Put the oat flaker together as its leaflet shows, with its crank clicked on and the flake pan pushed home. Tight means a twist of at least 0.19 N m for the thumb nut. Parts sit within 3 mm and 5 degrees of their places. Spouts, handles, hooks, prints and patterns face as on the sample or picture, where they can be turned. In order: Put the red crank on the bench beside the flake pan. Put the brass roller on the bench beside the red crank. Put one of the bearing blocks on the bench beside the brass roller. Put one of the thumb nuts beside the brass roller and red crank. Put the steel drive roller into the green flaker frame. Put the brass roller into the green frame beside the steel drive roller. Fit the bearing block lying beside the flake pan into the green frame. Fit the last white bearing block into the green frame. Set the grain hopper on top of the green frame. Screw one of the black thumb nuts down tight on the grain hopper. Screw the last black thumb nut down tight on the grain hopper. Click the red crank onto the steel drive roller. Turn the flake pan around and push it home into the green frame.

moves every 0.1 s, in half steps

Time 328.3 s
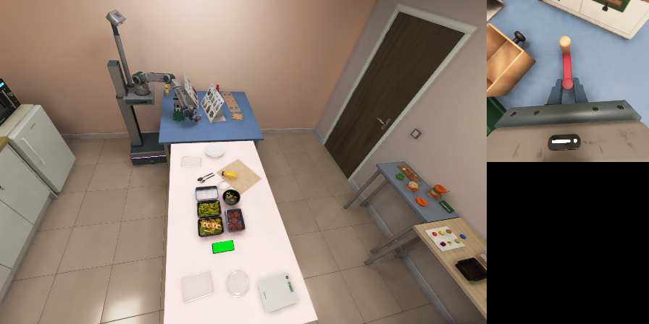C545 R414849745531581550584500446020e347743760

R496444498504506504500
R490442496506510508500
R484456491511516516500
R480472491515520522500
R476486489517524523500
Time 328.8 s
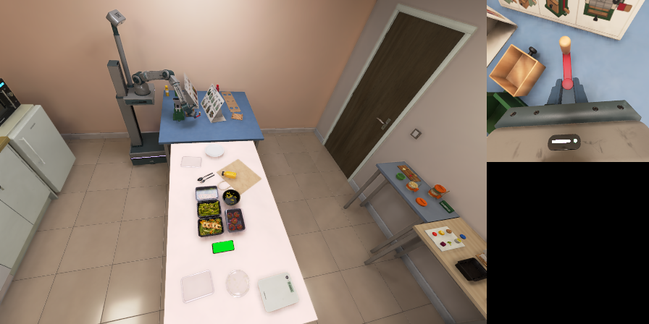C545 R412838744530581551579510439020e345736761

R476490487517526523500
R474490487515526526500
R476490489515524526500
R476490489515524526500
R476490487515524526500
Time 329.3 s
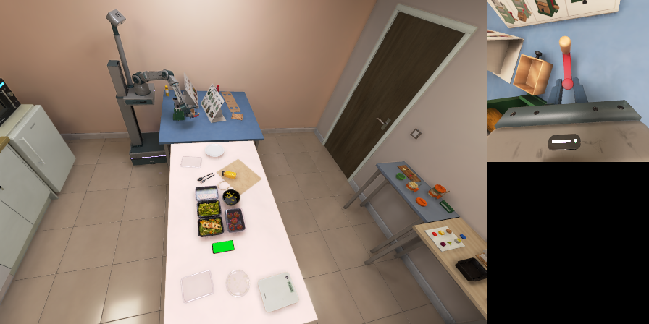C545 R406835740524579556559534427020e344736759

R476490487515524528500
R476490489513524528500
R476490489513524528500
R476488487513524528500
R476490487513524528500e502510496
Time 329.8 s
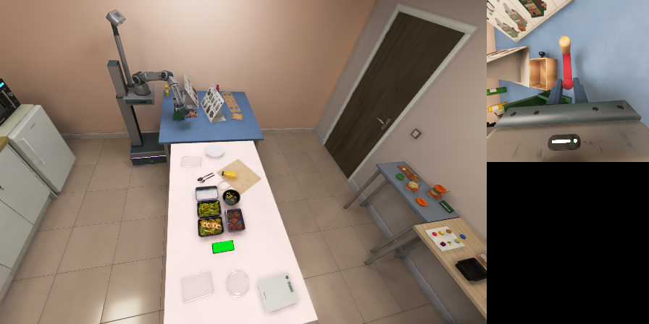C545 R399833737517577561531555423020e343737756

R476490487511524528500e502508496
R476490489511524530500
R474488487509524530500
R474490487509522530500
R476490489509522530500
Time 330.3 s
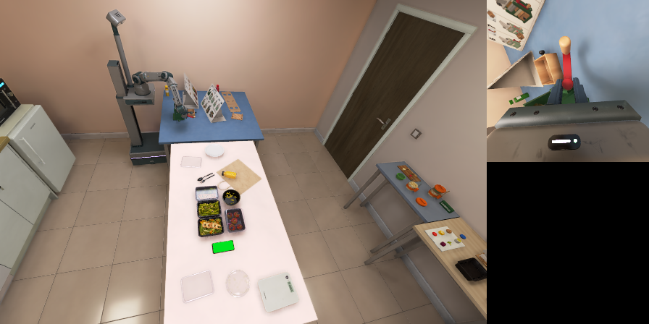C545 R393830734511575566499566425020e343738755

R476490489509522530500
R476488487509522530500
R476490487509522530500
R476490489507522530500
R474490489507522532500
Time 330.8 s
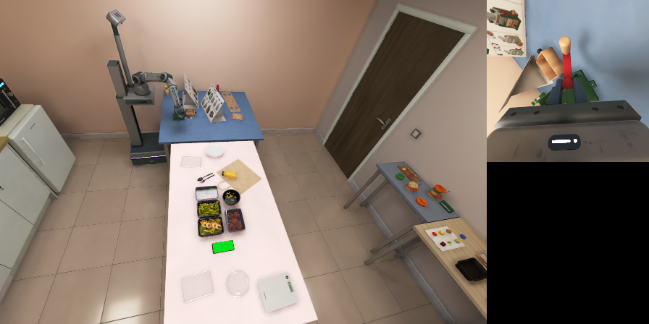C545 R387828730504571570467567434020e343740752

R476488487507522532500
R476490487505522532500
R476488487505520532500
R476488489505520532500e502512496
R476490487505520532500e500512494
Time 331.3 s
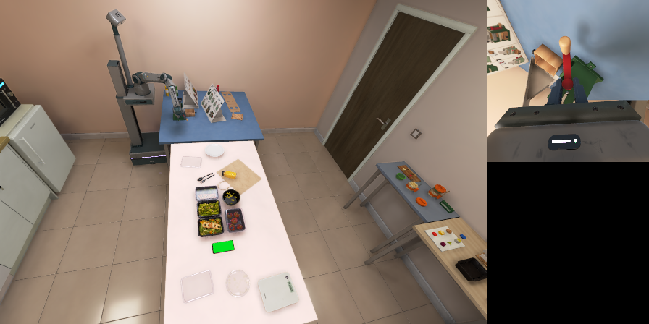C545 R379825727497568573435554447020e342741750

R476492489505520532500e494504486
R474490487503520534500e487496476
R474488487503520534500e485494474
R476488487503518534500e483496475
R476490487501518532500e485496474
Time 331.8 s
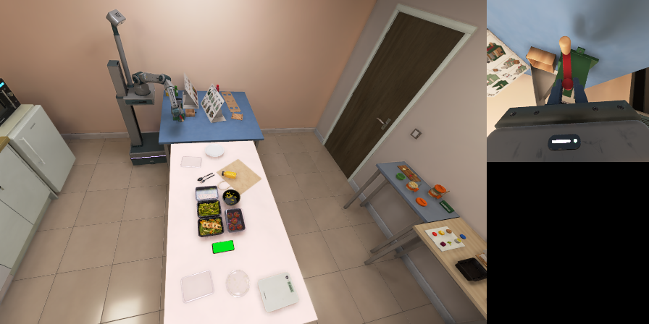C545 R373822724491564577413533462020e339741745

R476490487501518534500e485498476
R476488489501518534500e485496476
R476492489501518534500e485500474
R478502497501516528500
R480516505501512522500
